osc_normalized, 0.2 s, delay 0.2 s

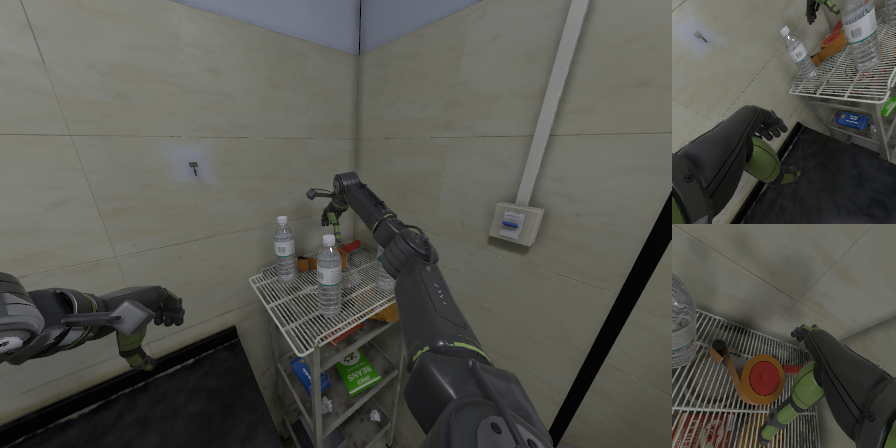R 550 -661 1171, 0 0 -100, 83 -55 0, 96, tips 15 -32 110, 21 126 111, 4 126 112, -12 127 108, -29 120 90. L 477 -128 1175, 13 -16 -98, -65 73 -21, 57, tips 15 -11 124, 21 -83 125, 4 -83 125, -12 -84 122, -27 -86 109. Base. Head -53 20. Camera 81 -78 1477, 57 -75 -34, -79 -61 0

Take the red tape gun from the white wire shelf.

[0.003, 0.001, -0.005, 0.000, 0.000, 0.000, -1.00, 0.000, 0.000, 0.000, 0.000, 0.000, 0.000, 0.000, 0.000, 0.000, 0.000, 0.000, 0.000, 0.000, 0.000, 0.000, 0.000, 0.000, 0.000, 0.000, 0.000, 0.000, -0.18, 0.000, 0.000, 0.000, 0.000, 0.000, 0.000, 0.000, 0.000, 0.000, 0.000, 0.000, 0.000, 0.000, 0.000, 0.000, 0.000, 0.000, 0.000, 0.000, 0.000]
